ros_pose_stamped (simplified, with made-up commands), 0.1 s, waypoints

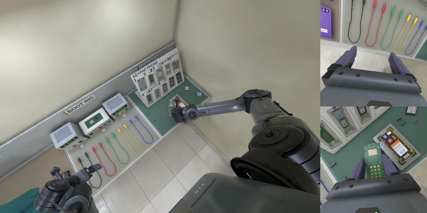R 416 -329 80, 50 -29 -82, -50 -87 0, 50. L 370 269 227, 12 -10 -99, 9 -99 11, 94. Base. Head -40 66. Camera 206 -38 891, 31 -26 -91, -64 -77 0
right_pose: {position: {x: 0.4162, y: -0.3287, z: 0.0799}, orientation: {x: 0.920, y: -0.247, z: 0.293, w: 0.080}}
right_gripper: {position: 0.0502}
left_pose: {position: {x: 0.3701, y: 0.2695, z: 0.2270}, orientation: {x: 0.996, y: 0.047, z: 0.060, w: 0.054}}
left_gripper: {position: 0.0940}
base: {forward: 0.0000, left: 0.0000, turn_left: 0.000}
head: {pan: -0.693, tilt: 1.150}

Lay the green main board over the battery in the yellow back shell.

right_pose: {position: {x: 0.4189, y: -0.3781, z: 0.0797}, orientation: {x: 0.945, y: -0.108, z: 0.305, w: 0.038}}
right_gripper: {position: 0.0482}
left_pose: {position: {x: 0.3700, y: 0.2694, z: 0.2281}, orientation: {x: 0.996, y: 0.046, z: 0.060, w: 0.054}}
base: {forward: 0.0000, left: 0.0001, turn_left: -0.001}
head: {pan: -0.689, tilt: 1.150}
